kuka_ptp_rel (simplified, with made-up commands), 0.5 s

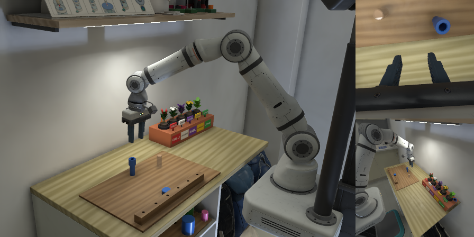R joints -24 33 87 -2 57 28, 611 241 137, 6 -1 -100, 4 100 -1, 42. Torso joints 488. Base. Camera -215 1119 665, 55 -76 -35, -80 -59 3

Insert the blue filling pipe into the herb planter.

PTP_REL {A1 -5.68, A2 1.24, A3 2.10, A4 -0.59, A5 -3.45, A6 6.13}
